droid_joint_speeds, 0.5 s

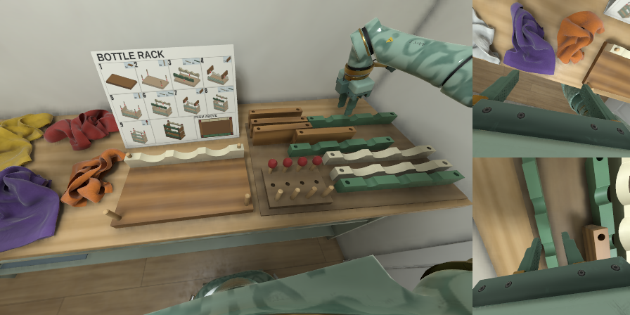R joints 108 54 -98 68 -137 114 72, 582 -493 101, -3 -26 -97, -99 11 1, 38. L joints 148 72 -113 94 160 -142 77, 450 458 270, 0 0 -100, 0 -100 0, 110. Torso joints 238. Base. Camera 183 -14 444, 59 -12 -80, -20 -98 0

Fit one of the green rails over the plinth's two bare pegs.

[-0.13, -0.06, 0.03, -0.51, 0.06, -0.25, -0.28, 0.66, 0.00, 0.00, 0.00, 0.00, 0.00, 0.00, 0.00, 0.00, 0.000, 0.000, 0.000, 0.000]
